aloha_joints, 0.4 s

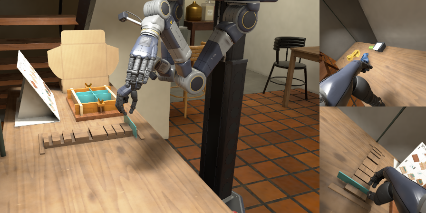R joints -19 2 -16 107 -27 -85 48, 410 -73 848, -3 0 -100, 96 -28 -3, 13, tips 15 33 124, 24 61 125, 6 61 125, -10 40 66, -21 39 59. L joints -13 46 6 98 -28 -110 35, 553 198 1071, 9 -13 -99, -74 -67 2, 96, tips 15 12 123, 21 -106 124, 4 -106 125, -13 -107 122, -28 -104 102. Torso joints 624. Base. Camera 1083 1003 1328, -58 -74 -34, -79 61 3
[-0.221, 0.803, 0.101, 1.715, -0.485, -1.928, 0.616, 1.00, 0.015, 0.012, 0.123, 0.021, -0.106, 0.124, 0.004, -0.106, 0.125, -0.013, -0.107, 0.122, -0.028, -0.104, 0.102, -0.329, 0.035, -0.284, 1.862, -0.465, -1.489, 0.836, 0.14, 0.015, 0.033, 0.124, 0.024, 0.061, 0.125, 0.006, 0.061, 0.125, -0.010, 0.040, 0.066, -0.021, 0.039, 0.059, 0.624, 0.000, 0.000, 0.000]

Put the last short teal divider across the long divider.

[-0.221, 0.804, 0.101, 1.715, -0.485, -1.928, 0.616, 1.00, 0.015, 0.012, 0.123, 0.021, -0.106, 0.124, 0.004, -0.106, 0.125, -0.013, -0.107, 0.122, -0.028, -0.104, 0.102, -0.323, 0.004, -0.279, 1.818, -0.466, -1.413, 0.861, 0.14, 0.015, 0.033, 0.124, 0.024, 0.061, 0.125, 0.006, 0.061, 0.125, -0.010, 0.040, 0.066, -0.021, 0.039, 0.059, 0.624, 0.000, 0.000, 0.000]
